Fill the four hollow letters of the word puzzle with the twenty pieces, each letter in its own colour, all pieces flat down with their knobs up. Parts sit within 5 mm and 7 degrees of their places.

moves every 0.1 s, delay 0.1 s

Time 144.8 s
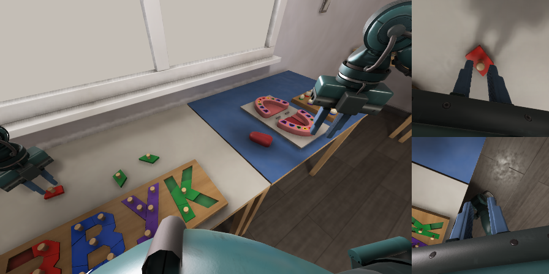C543 R569567322500600500593500464024e624539279 L376615314500600500541500591024e366545241

L500510500
L500504500
hold
hold
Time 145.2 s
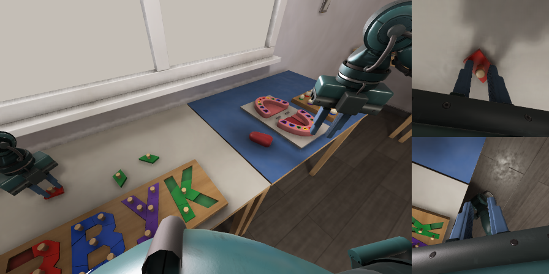C543 R569567322500600500593500464024e624539279 L376620314500600500541500591024e366546241

hold
L500500500
L500500500500500500476
hold
hold
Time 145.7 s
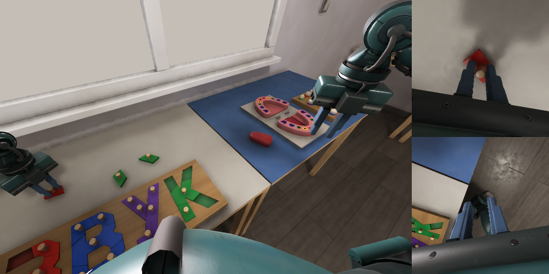C543 R569567322500600500593500464024e624539279 L376620314500600500541500591014e366546241

hold
L500492500
L500478499
L502471494
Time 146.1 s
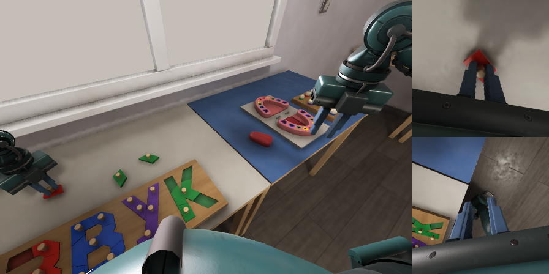C543 R569567322500600500593500464024e624539279 L376617314500600500541500591013e366546241

L505472484500499500500
L508479471500498500500
L512486459500497500500
L515493451500496500500
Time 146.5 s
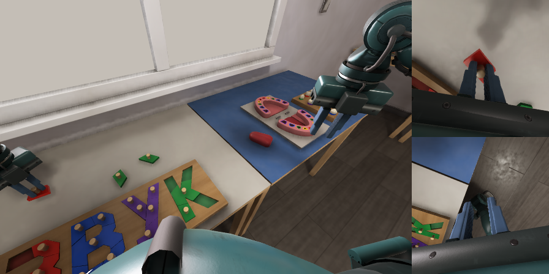C543 R569567322500600500593500464024e624539279 L378607305500600500539500592013e364543233

L516497448499496499500
L516501447499496499500
L516503448499496500500
L514505455499497500500
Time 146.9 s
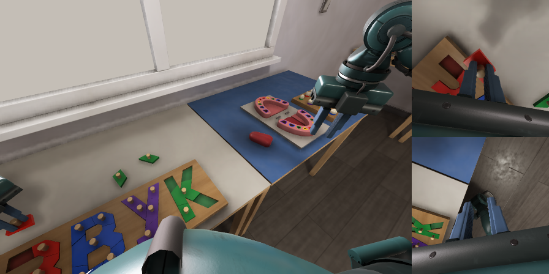C543 R569567322500600500593500464024e624539279 L385606282500600500534500594013e364540213

L511509465500498499500e508498468
L506511479
L502512491
L501512496499500500500
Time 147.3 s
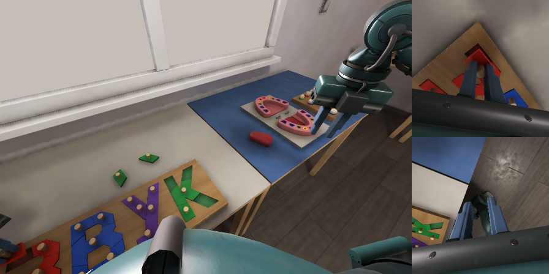C543 R569566322500600500593500464024e624539279 L389609269501600500531499595013e368539199

L500509500
L500505500
L500502500
hold
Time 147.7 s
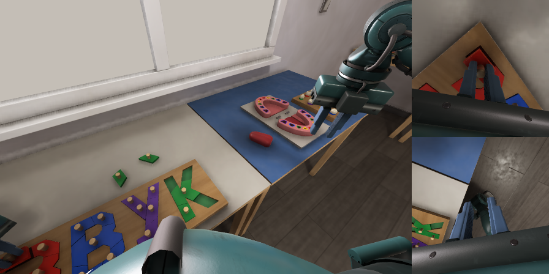C543 R569566322500600500593500464024e624539279 L389613269500600500531500595013e368539199

hold
L499502501
L499505501
L499506501
L500506500
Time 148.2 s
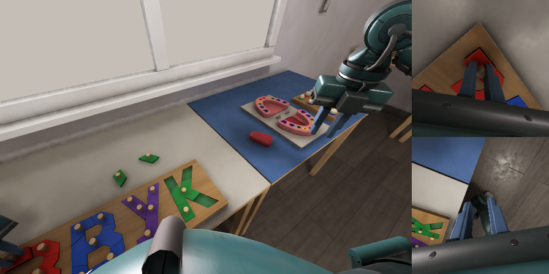C543 R569566322500600500593500464024e624539279 L389614269500600500531500595013e368539200

L500507500
L500507500
L500505500
hold
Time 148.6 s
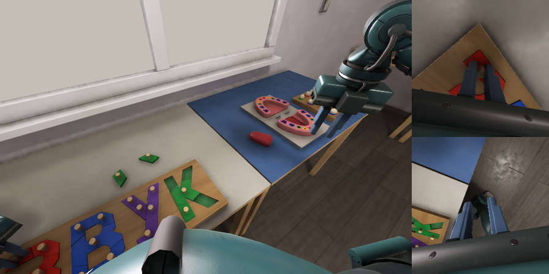C543 R569566322500600500593500464024e624539279 L389617269500600500531500595013e367539201

hold
L500500500
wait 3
L500500500500500500511
hold
hold
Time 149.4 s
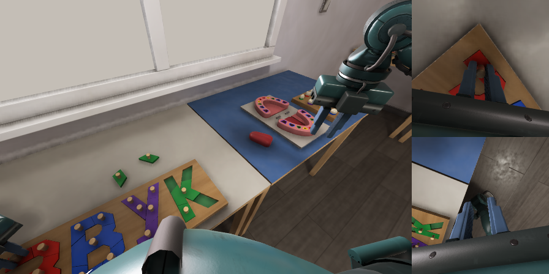C543 R569566322500600500593500464024e624539279 L389617269500600500531500595019e367539201

hold
L500496500
L499485500
L495478502
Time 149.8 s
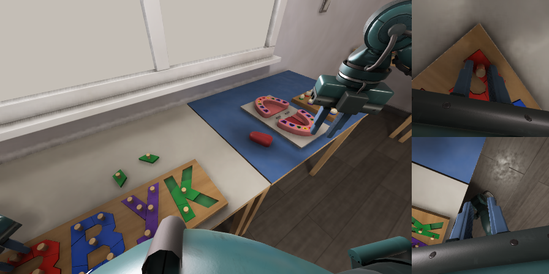C543 R569566322500600500593500464024e624539279 L389615269501600500531500595024e367539201

L485478507
L472484513
L459491518
L451496522
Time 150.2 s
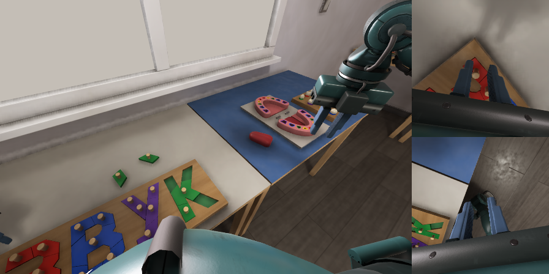C543 R569566322500600500593500464024e624539279 L380607273501600500531500595024e368538200

L446499524
L445501525
L444501525
L444500525
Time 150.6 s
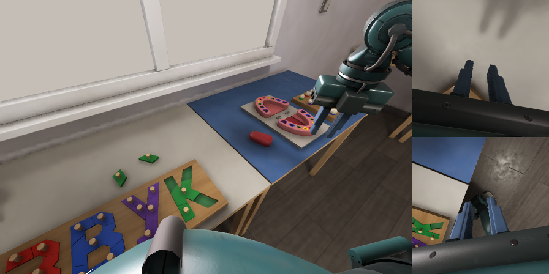C543 R569566322500600500593500464024e624539279 L357607284501600500531500595024e365540208

L443500525
L446502524
L449504523e500505544
L452506522e504505548
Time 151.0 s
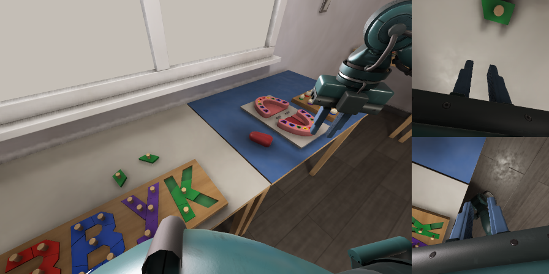C543 R569566322500600500593500464024e624539279 L333607294501600500531500595024e364542224

L461508518e507505544
L472512512
L484512507
L494509503
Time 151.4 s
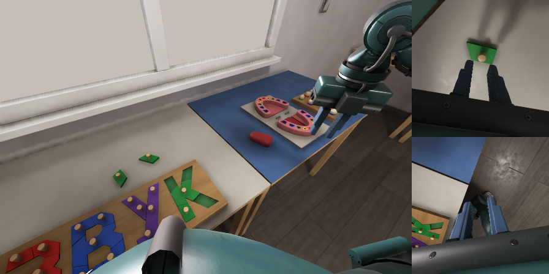C543 R569567322500600500593500464024e624539279 L318611301501600500531500595024e366545243

L498504500
hold
hold
L500501500
L500505500
